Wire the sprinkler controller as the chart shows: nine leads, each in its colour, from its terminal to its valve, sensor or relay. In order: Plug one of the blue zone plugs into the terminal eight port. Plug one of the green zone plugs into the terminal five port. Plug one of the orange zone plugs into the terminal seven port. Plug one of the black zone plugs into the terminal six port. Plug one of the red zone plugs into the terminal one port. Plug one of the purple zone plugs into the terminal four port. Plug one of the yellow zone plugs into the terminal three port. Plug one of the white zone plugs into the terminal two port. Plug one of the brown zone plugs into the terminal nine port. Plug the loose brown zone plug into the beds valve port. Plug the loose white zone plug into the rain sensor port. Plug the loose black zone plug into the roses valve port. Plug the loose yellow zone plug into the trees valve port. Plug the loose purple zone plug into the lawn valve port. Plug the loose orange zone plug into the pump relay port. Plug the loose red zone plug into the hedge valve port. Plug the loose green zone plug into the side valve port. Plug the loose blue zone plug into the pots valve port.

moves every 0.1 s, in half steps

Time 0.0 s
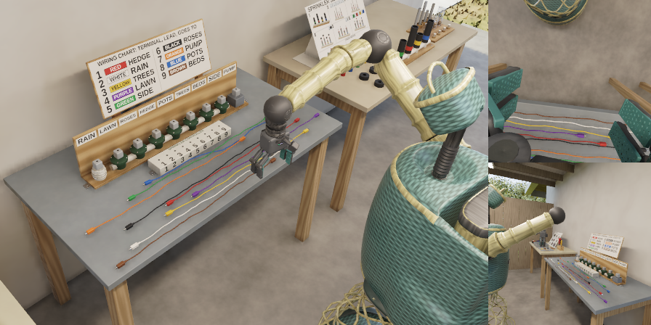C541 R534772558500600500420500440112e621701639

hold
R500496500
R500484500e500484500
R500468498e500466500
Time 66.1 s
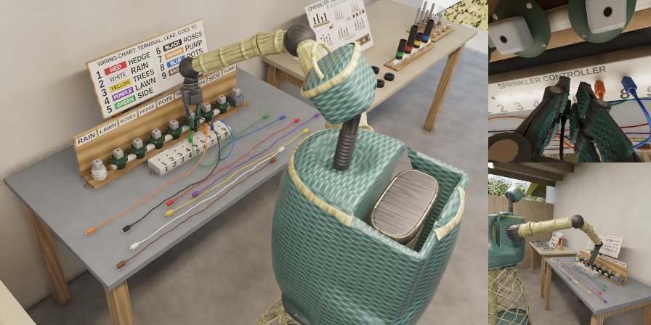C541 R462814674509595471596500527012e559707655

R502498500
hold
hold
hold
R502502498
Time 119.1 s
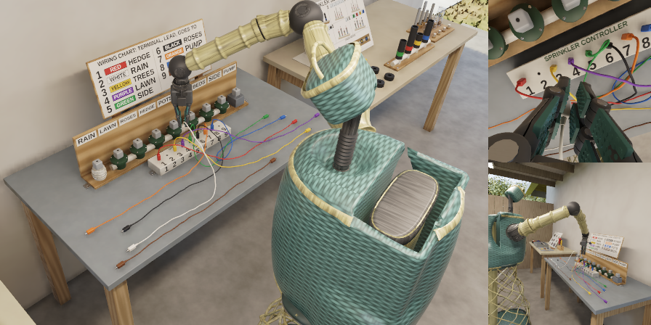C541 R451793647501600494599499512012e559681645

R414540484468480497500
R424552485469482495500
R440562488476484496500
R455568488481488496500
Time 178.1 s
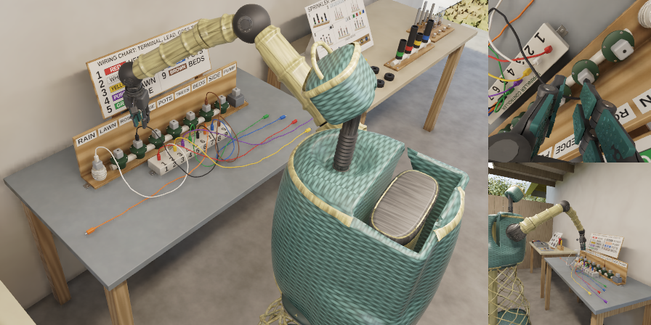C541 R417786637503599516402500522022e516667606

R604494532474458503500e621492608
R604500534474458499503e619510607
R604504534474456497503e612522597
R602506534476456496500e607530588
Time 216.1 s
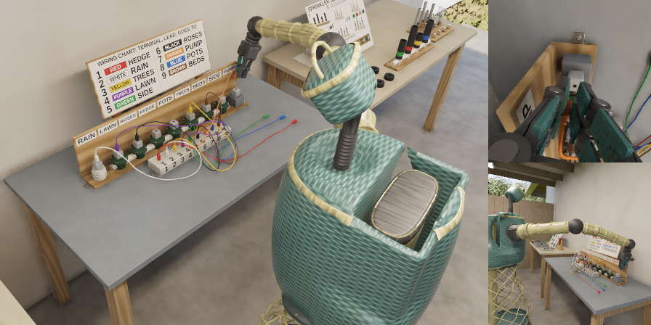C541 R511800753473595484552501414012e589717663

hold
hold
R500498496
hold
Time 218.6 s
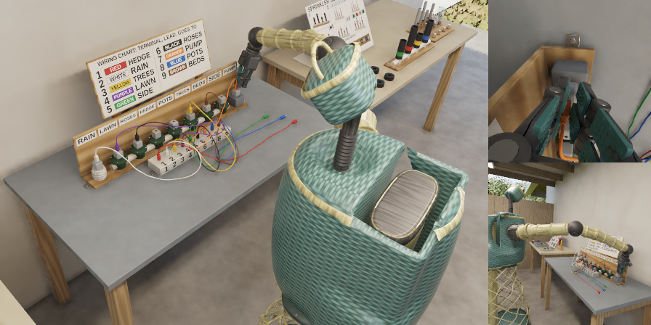C541 R512811750472595485551501414012e591721663

hold
R500498498
hold
R500498498
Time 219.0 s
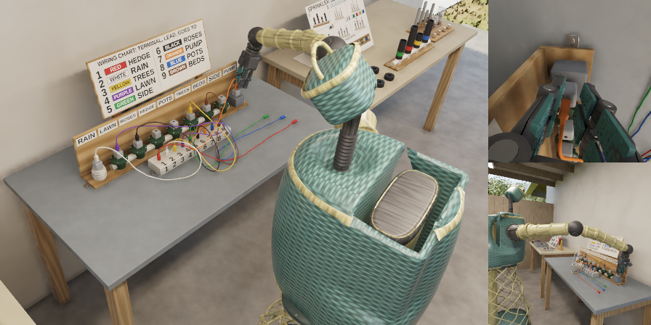C541 R512811750473595484551501414022e591721663

hold
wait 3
R500496498
hold
hold
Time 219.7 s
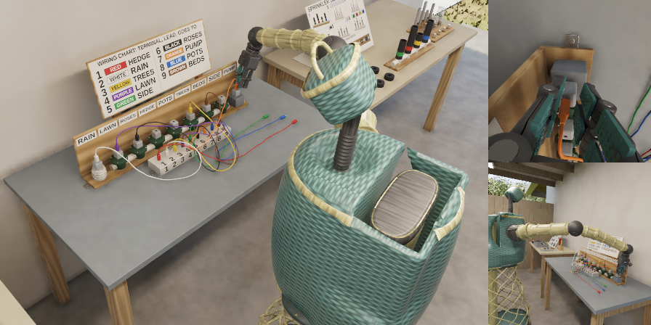C541 R512811750473595484551501414022e591721663

hold
R502488500
R508474503
R517450506500500498500
R525432510502498496500
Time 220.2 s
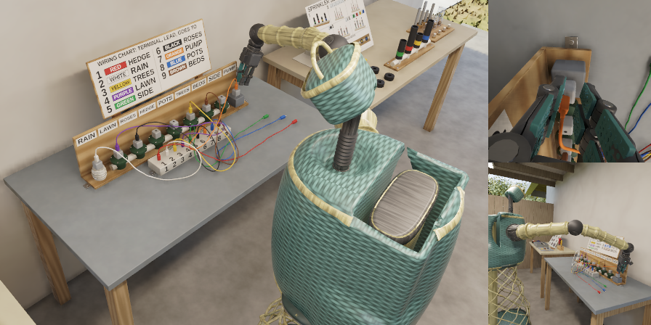C541 R514806751473595484551500414022e593718663

R535418507507496487500
R546416497514496479503e535440488
R557430482519494470503e551436485
R567452469522494464500e556434480
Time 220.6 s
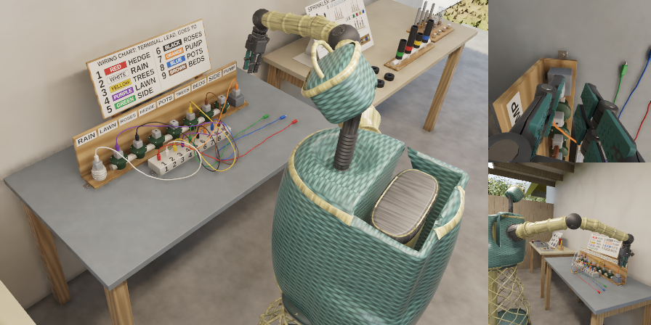C541 R524790751487599493554501416025e601706661

R574478454528492457500e562440480
R579498442530490455500e562444478
R580518436531490453500e548448477
R578530436533492452500e528450477
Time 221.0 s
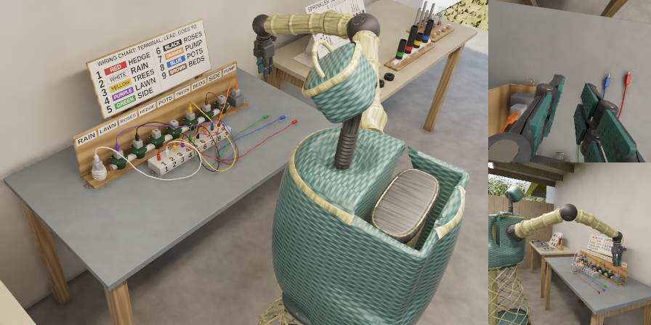C541 R538788742513598511559501419025e614693656

R574542436534492454500e506454479
R572550437534492454500e484458483
R568558439534492454500e459464490
R565564443536492454503e435474496
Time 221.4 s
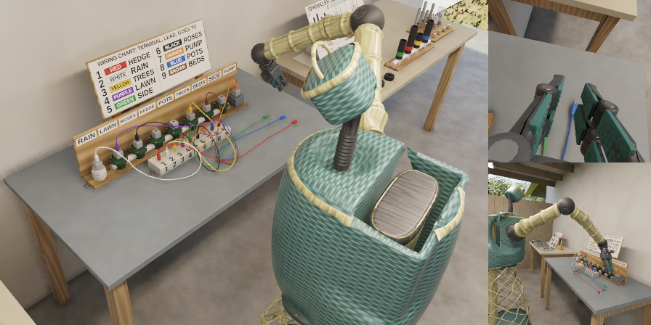C541 R555799727545580540565501424025e612684652

R561572448536492456500e412490503
R557576450536492458500e394512509
R548576455534492460500e385532514
R538578460533492465500e385558519
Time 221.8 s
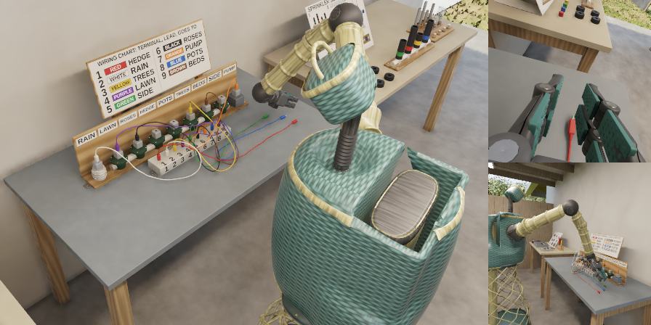C541 R568815717562550561570500428028e592686653

R527570471525494473500e405566518
R518560482516496482500e431560513
R509538491509498491500e459540508
R503520494e482522506
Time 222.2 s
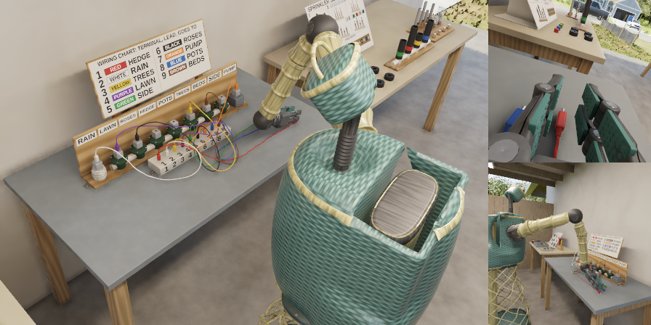C541 R572827713566531569572500431028e577698656

R500508496e496510502
hold
hold
hold
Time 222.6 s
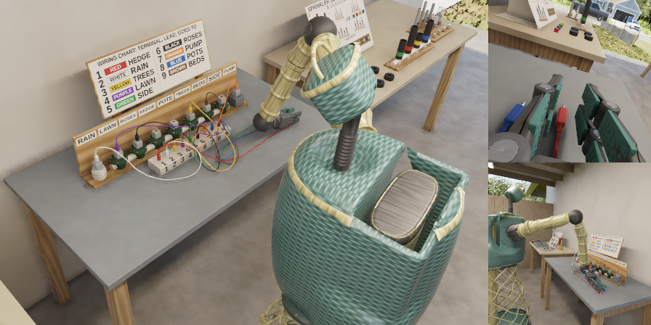C541 R572829713566531569572500431028e576699657

R498502500
R498504500
R498510500
R500514500
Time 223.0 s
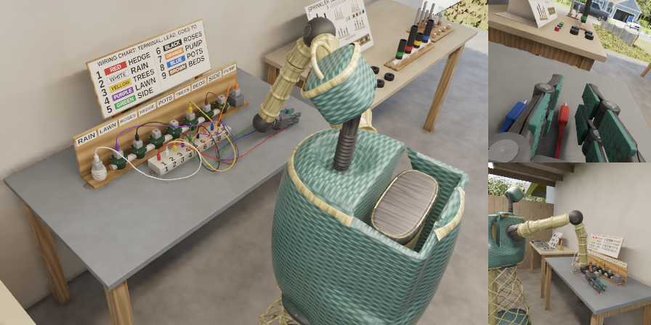C541 R572830713566531569572500431028e575700657

R500514498
R498514498
R498510498
hold
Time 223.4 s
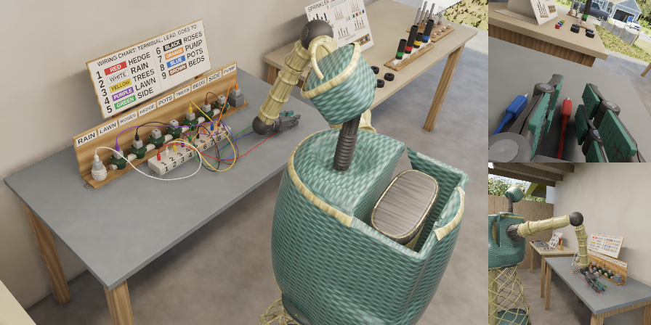C541 R572833713566531569572500431028e573703657

hold
R502500498500500500472
hold
R500500500
